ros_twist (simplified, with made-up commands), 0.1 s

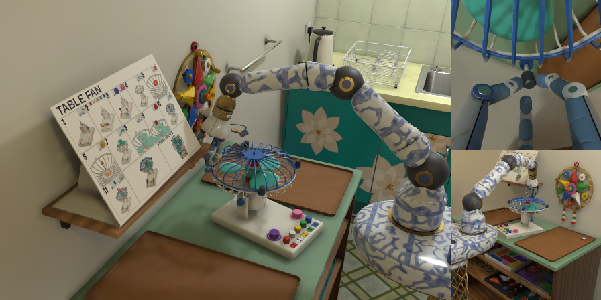R 700 122 245, 26 17 -95, -5 98 17, 22, tips 0 -12 147, 18 12 149, -21 12 147. Base. Camera 96 1341 1007, 35 -81 -47, -91 -41 2

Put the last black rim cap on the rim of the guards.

twist: {linear: {x: 0.002, y: -0.001, z: -0.016}, angular: {x: 0.25, y: 0.12, z: -0.15}}
gripper: {position: 0.008}
thumb: {thumb_x: 0.000, thumb_y: 0.000, thumb_z: 0.000}
index: {index_x: 0.000, index_y: 0.000, index_z: 0.000}
middle: {middle_x: 0.000, middle_y: 0.000, middle_z: 0.000}
cmd_vel: {linear: {x: 0.000, y: 0.000}, angular: {z: 0.00}}
